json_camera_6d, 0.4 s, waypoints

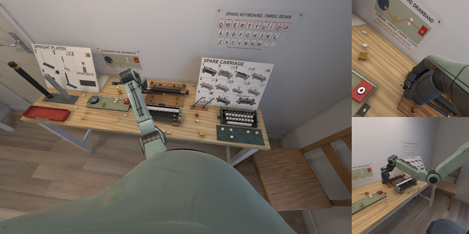R -240 -175 916, 0 53 84, 8 -84 53, 5, tips 20 43 148, 31 67 150, 8 67 150, -14 51 68. Base. Camera 758, 0 -54 -84
{"arm": {"position": [-0.240, -0.175, 0.916], "rotation": [-0.996, -0.074, 0.041, 0.084, -0.842, 0.533], "gripper": 0.005, "thumb": [0.020, 0.043, 0.148], "index": [0.031, 0.067, 0.150], "middle": [0.008, 0.067, 0.150], "ring": [-0.014, 0.051, 0.068]}, "base": [0.000, 0.000, 0.000]}

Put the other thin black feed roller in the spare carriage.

{"arm": {"position": [-0.221, -0.156, 0.844], "rotation": [-0.995, -0.083, 0.056, 0.099, -0.891, 0.443], "gripper": 0.000, "thumb": [0.022, 0.060, 0.142], "index": [0.030, 0.059, 0.147], "middle": [0.008, 0.059, 0.146], "ring": [-0.014, 0.051, 0.067]}, "base": [0.000, 0.000, 0.000]}
